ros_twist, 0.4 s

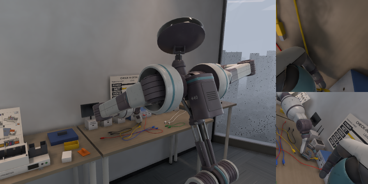R 590 -493 1087, 15 11 -98, 61 77 18, 9, tips 22 37 153, 23 79 155, 9 54 93. L 834 -223 850, 79 -58 -19, 36 20 91, 0, tips 19 -44 153, 25 -71 155, 9 -56 78. Base. Camera -573 737 1425, 81 -55 -18, -56 -83 0

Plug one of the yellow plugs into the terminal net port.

right_twist: {linear: {x: 0.000, y: 0.000, z: 0.000}, angular: {x: 0.00, y: 0.00, z: 0.00}}
right_gripper: {position: 0.009}
right_thumb: {thumb_x: 0.000, thumb_y: 0.000, thumb_z: 0.000}
right_index: {index_x: 0.000, index_y: 0.000, index_z: 0.000}
right_middle: {middle_x: 0.000, middle_y: 0.000, middle_z: 0.000}
left_twist: {linear: {x: 0.017, y: -0.002, z: -0.003}, angular: {x: 0.00, y: 0.00, z: 0.00}}
left_gripper: {position: 0.000}
left_thumb: {thumb_x: 0.000, thumb_y: 0.000, thumb_z: 0.000}
left_index: {index_x: 0.000, index_y: 0.000, index_z: 0.000}
left_middle: {middle_x: 0.000, middle_y: 0.000, middle_z: 0.000}
cmd_vel: {linear: {x: 0.000, y: 0.000}, angular: {z: 0.000}}
